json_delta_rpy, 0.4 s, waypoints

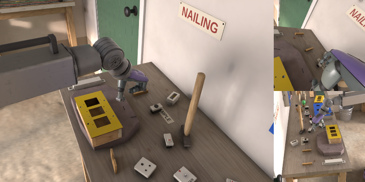R 823 146 120, -3 -3 -100, 92 38 -4, 33, tips 15 12 112, 15 83 113, 6 36 87, -9 32 79, -18 32 71. Base. Camera 564 -383 601, 37 69 -62, 89 -45 3

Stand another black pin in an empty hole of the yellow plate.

{"arm": {"position": {"x": 2.7, "y": -11.3, "z": -3.8}, "rotation": {"roll": -1.0, "pitch": 1.9, "yaw": 17.3}, "grip": 0.13, "thumb": {"thumb_x": 2.0, "thumb_y": 15.1, "thumb_z": -8.3}, "index": {"index_x": 1.9, "index_y": -15.6, "index_z": -8.0}, "middle": {"middle_x": 0.1, "middle_y": 0.1, "middle_z": -0.2}, "ring": {"ring_x": -0.1, "ring_y": -0.2, "ring_z": -0.5}, "little": {"little_x": 0.4, "little_y": 0.3, "little_z": 0.6}}, "base": {"forward": 0.6, "left": 0.5, "turn_left": 0.0}}
